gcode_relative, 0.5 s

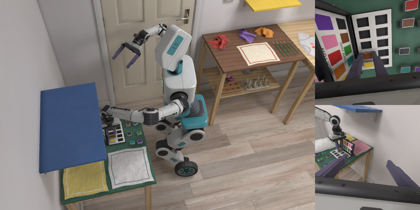R 434 -134 1081, 63 68 -38, 73 -68 0, 128. L 501 310 825, 0 0 -100, -98 -20 0, 31. Base. Camera 263 1407 2419, -4 -65 -76, -100 5 1

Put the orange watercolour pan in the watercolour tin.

T2 G91 G1 X0.0 Y0.1 Z-0.5 A0.0 B0.0 C0.0 S46.3
